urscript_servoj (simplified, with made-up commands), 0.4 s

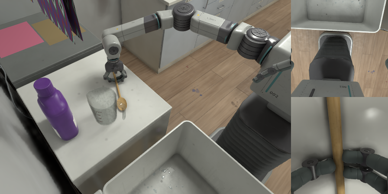R joints 98 83 -99 63 -85 80 5, 497 -695 -3, 0 0 -100, -90 44 0, 6, tips 0 -13 127, 12 10 129, -12 10 129. L joints 155 12 -106 76 -38 101 -29, 413 -40 436, 0 0 -100, 0 -100 0, 126, tips 0 75 145, 12 -74 147, -12 -74 147. Torso joints 199. Camera 887 -43 805, -43 -45 -78, -76 65 4
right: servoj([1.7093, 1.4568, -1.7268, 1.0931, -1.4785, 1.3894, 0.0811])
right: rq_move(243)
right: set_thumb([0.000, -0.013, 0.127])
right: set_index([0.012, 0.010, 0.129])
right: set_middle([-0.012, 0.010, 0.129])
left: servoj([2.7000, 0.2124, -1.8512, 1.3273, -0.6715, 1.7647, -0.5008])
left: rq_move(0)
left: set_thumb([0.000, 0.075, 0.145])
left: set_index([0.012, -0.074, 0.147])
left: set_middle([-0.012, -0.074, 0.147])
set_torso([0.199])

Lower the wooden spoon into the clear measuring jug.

right: servoj([1.7112, 1.4578, -1.7247, 1.0936, -1.4811, 1.3935, 0.0817])
right: rq_move(255)
right: set_thumb([0.000, 0.004, 0.117])
right: set_index([0.012, -0.004, 0.121])
right: set_middle([-0.012, -0.005, 0.121])
